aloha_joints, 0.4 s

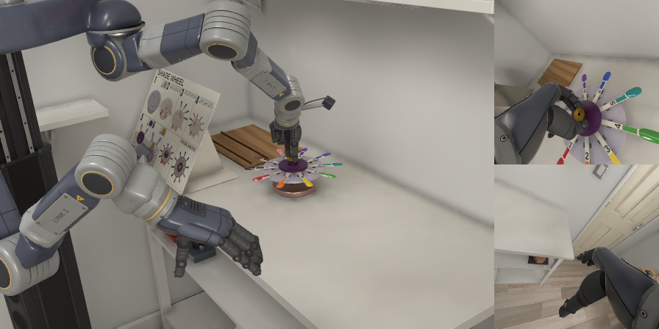R joints 2 42 -9 87 31 -92 -19, 568 -69 1009, 1 13 -99, 77 63 9, 96, tips 15 -12 123, 21 106 124, 4 106 125, -13 107 122, -28 104 102. L joints 7 100 130 90 28 30 -101, 299 560 900, 0 0 -100, 63 -78 0, 24, tips 19 -26 124, 23 -66 126, 6 -63 125, -10 -43 56, -22 -42 51. Torso joints 616. Base. Camera 1067 -600 1496, -57 71 -41, 80 60 -7
[0.125, 1.744, 2.264, 1.573, 0.486, 0.531, -1.765, 0.25, 0.019, -0.026, 0.124, 0.023, -0.066, 0.126, 0.006, -0.063, 0.125, -0.010, -0.043, 0.056, -0.022, -0.042, 0.051, 0.036, 0.741, -0.164, 1.517, 0.545, -1.605, -0.337, 1.00, 0.015, -0.012, 0.123, 0.021, 0.106, 0.124, 0.004, 0.106, 0.125, -0.013, 0.107, 0.122, -0.028, 0.104, 0.102, 0.616, 0.000, 0.000, 0.000]

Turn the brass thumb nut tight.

[0.125, 1.745, 2.265, 1.574, 0.486, 0.529, -1.767, 0.44, 0.016, -0.019, 0.124, 0.023, -0.074, 0.126, 0.006, -0.076, 0.125, -0.010, -0.041, 0.062, -0.022, -0.040, 0.055, 0.036, 0.741, -0.164, 1.519, 0.545, -1.606, -0.336, 1.00, 0.015, -0.012, 0.123, 0.021, 0.106, 0.124, 0.004, 0.106, 0.125, -0.013, 0.107, 0.122, -0.028, 0.104, 0.102, 0.616, 0.000, 0.000, 0.000]
